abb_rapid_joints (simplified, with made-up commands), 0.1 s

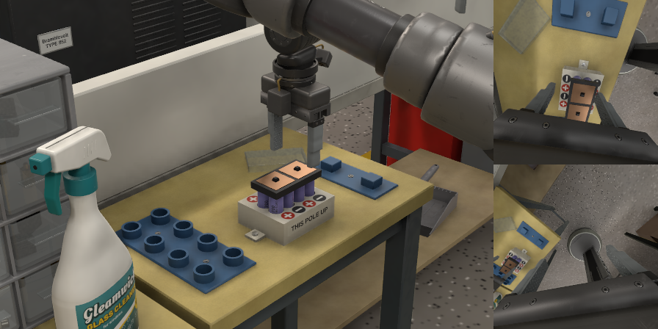R joints 150 26 -122 125 -57 42 -143, 398 -190 310, 0 0 -100, -52 -85 0, 110. L joints 109 18 -113 100 -70 15 80, 526 147 109, 0 0 -100, -100 2 0, 75. Torso joints 849. Camera -281 972 681, 66 -59 -46, -67 -74 -2
T_ROB_R: MoveAbsJ [150.1,25.8,-122.3,124.6,-57.3,42.3,-142.8], v10, fine, tool0;
T_ROB_R: g_MoveTo 110.0;
T_ROB_L: MoveAbsJ [109.1,18.2,-112.9,100.0,-70.4,15.1,79.8], v10, fine, tool0;
T_ROB_L: g_MoveTo 75.3;
Set_torso [848.9];

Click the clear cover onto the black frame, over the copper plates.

T_ROB_R: MoveAbsJ [150.0,25.9,-122.3,124.7,-57.3,42.1,-142.8], v10, fine, tool0;
T_ROB_L: MoveAbsJ [108.9,11.9,-115.9,88.3,-68.7,19.2,66.3], v500, fine, tool0;
